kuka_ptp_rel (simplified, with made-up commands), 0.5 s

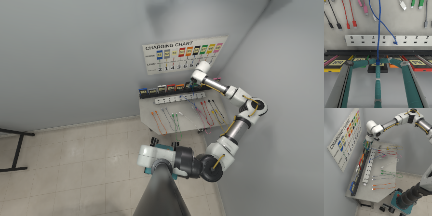R joints 94 38 -101 101 84 -74 -16, 647 -132 169, 16 6 -98, 16 98 9, 12, tips 0 -12 199, 10 6 199, -12 7 199. Torso joints 450. Base. Camera 36 4 1099, 35 8 -93, 20 -98 0

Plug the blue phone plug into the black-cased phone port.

PTP_REL {A1 -0.54, A2 -2.55, A3 0.59, A4 -4.56, A5 0.53, A6 0.09, A7 -2.04}
GRIP(0.4)
SET_index({index_x 0.7, index_y 0.9, index_z 0.5})
